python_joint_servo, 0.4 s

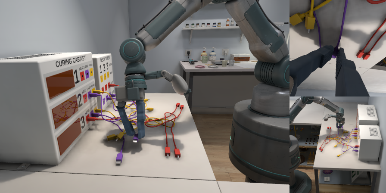R joints -43 37 92 30 51 -85, 412 485 46, -22 32 -92, -93 -34 11, 12. Torso joints 38. Base. Camera 164 904 314, 45 -84 -30, -88 -47 -3
arm.servo_j([-0.748, 0.651, 1.602, 0.515, 0.897, -1.483])
arm.gripper.move(0.012)
torso.move(0.038)
base.move(0.000, 0.000, 0.000)

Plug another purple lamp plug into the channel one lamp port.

arm.servo_j([-0.666, 0.547, 1.661, 0.515, 0.885, -1.315])
arm.gripper.move(0.000)
